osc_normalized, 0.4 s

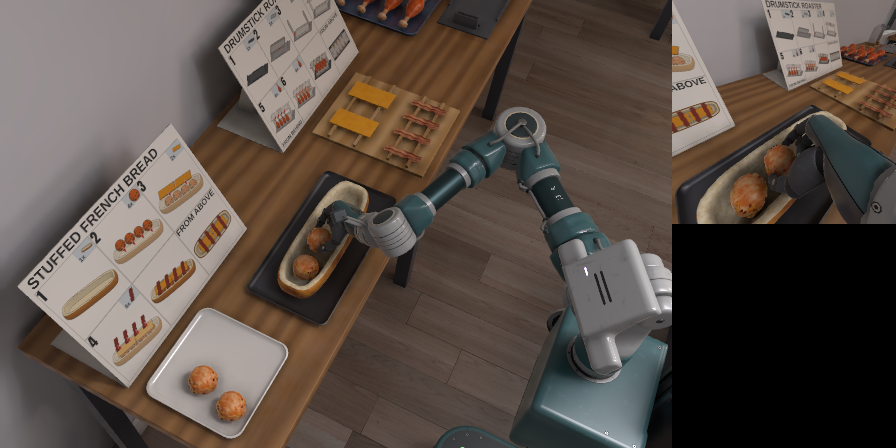R 591 -139 69, 47 31 -83, 55 -84 0, 28, tips 15 16 124, 15 75 126, 6 45 63, -10 42 56, -22 42 51. Base. Camera 227 545 1212, 25 -52 -82, -88 -47 3

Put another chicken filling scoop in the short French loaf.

[0.008, 0.005, -0.116, 0.000, 0.000, 0.000, 0.72, -0.007, -0.006, 0.005, 0.000, 0.000, 0.000, 0.000, 0.000, 0.000, 0.003, 0.007, -0.004, 0.000, 0.000, 0.000, 0.000, 0.000, 0.000]
